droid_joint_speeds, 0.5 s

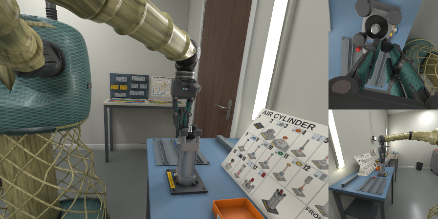R joints 121 68 58 120 98 82 141, 616 -363 218, 0 0 -100, -100 6 0, 20. Torso joints 715. Base. Camera 471 -862 376, 16 96 -22, 99 -15 6

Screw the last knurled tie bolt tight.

[0.00, -0.02, -0.01, -0.05, 0.01, -0.01, 0.97, 0.69, 0.002, 0.000, 0.000, 0.000]
